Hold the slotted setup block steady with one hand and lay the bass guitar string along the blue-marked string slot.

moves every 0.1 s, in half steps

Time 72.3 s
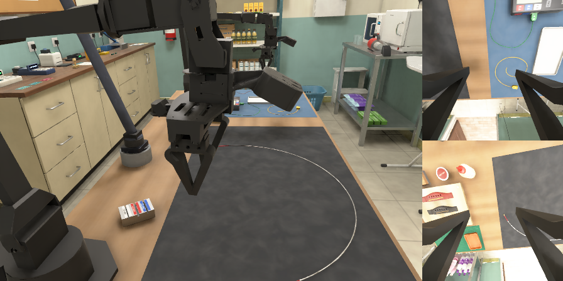C524 R495552336499600500520500598066 L554565560499600500521500598066

R500492500499500496500 L502490499499500496500
R496494507499498496500
R489498518499494496500
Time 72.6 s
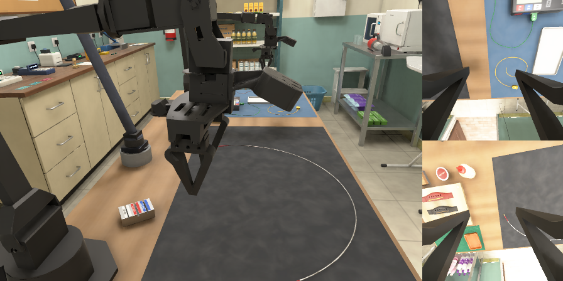C524 R495552336499600500520500598066 L554565560499600500521500598066

R472508539499486496500
R453516561501478496500
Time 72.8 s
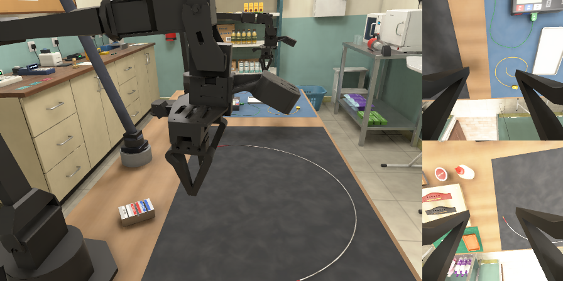C524 R494554338498600500518500598066 L554565560499600500521500598066

R438524581500472494500
R427532592500468494500
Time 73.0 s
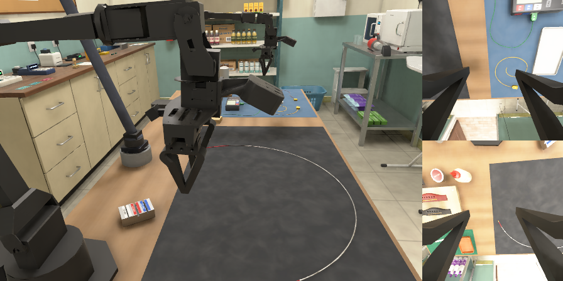C524 R490556343498600500511500599066 L554565560499600500521500598066

R421540600500464492500
R418546603500462494500
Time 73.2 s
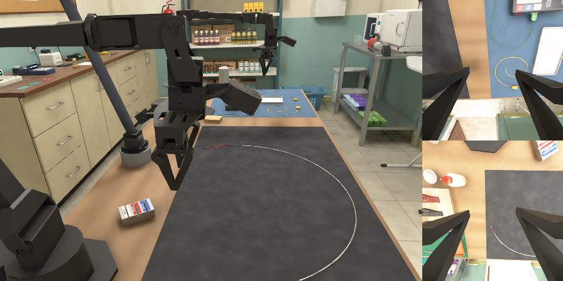C524 R484560351498600500502500600066 L554565560499600500521500598066

R418552603502462493500
R419556603502462493500
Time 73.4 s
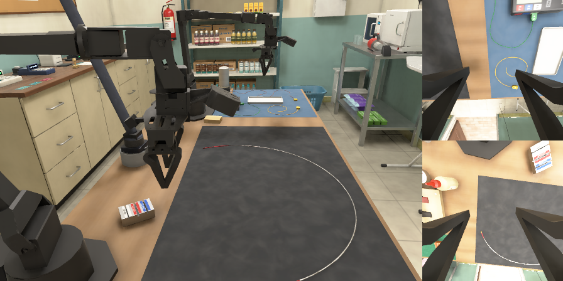C524 R478564359499600499492500600066 L554565560499600500521500598066

R421558602502462493500
R421562602503462495500
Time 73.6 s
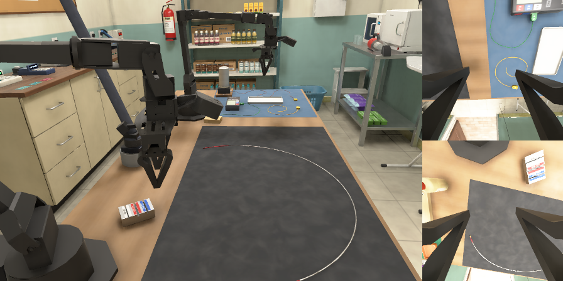C524 R472569367499600499482500598066 L554565560499600500521500598066

R421564600503464495500
R420568598503466495500
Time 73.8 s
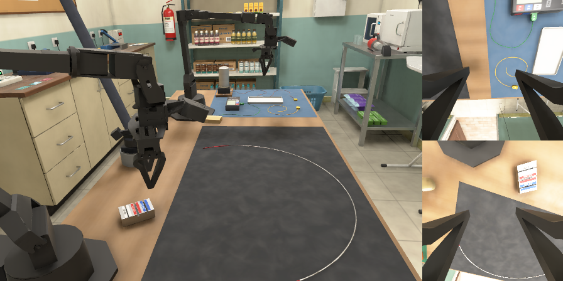C524 R466575375500600499473501596066 L554565560499600500521500598066

R423570593503470497500
R429574585501474498500
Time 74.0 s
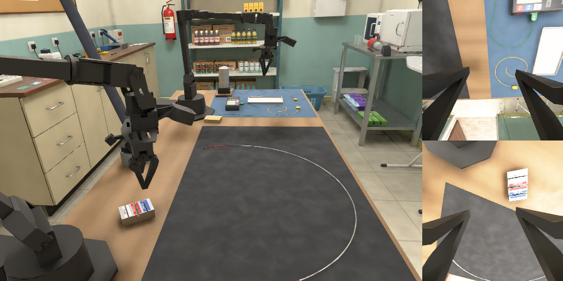C524 R460580383501600500466500594066 L554565560499600500521500598066

R443578569
R458578550500488500500
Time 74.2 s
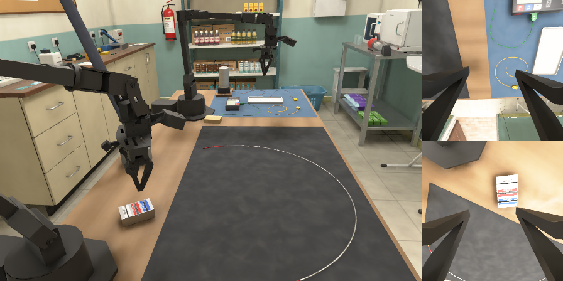C524 R455586389501600501461500592066 L554565560499600500521500598066

R473570531
R486554517
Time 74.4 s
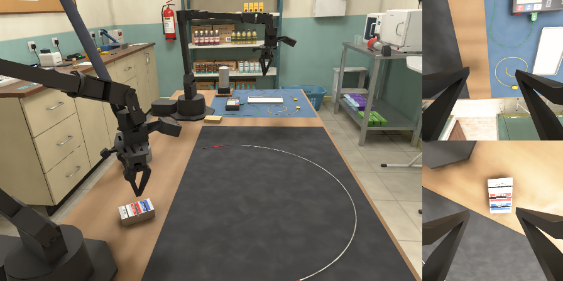C524 R453592392501600501458500591066 L554565560499600500521500598066

R494536508
hold
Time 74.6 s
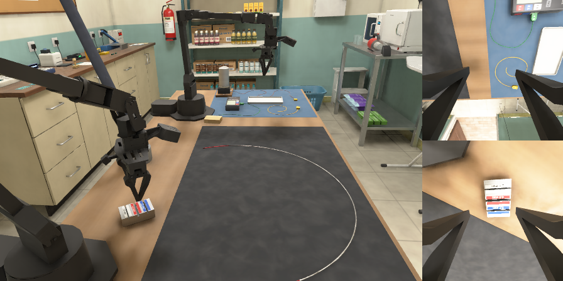C524 R452595393501600501458500591066 L554565560499600500521500598066

hold
hold
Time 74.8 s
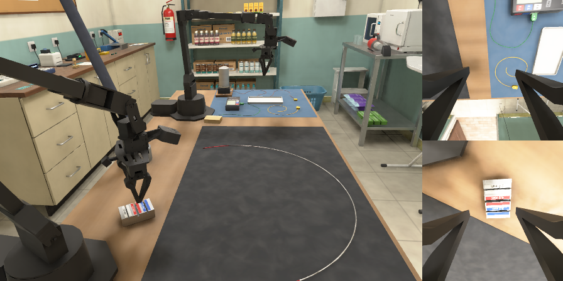C524 R452596393501600501458500591066 L554565560499600500521500598066

R498506501
R494514502
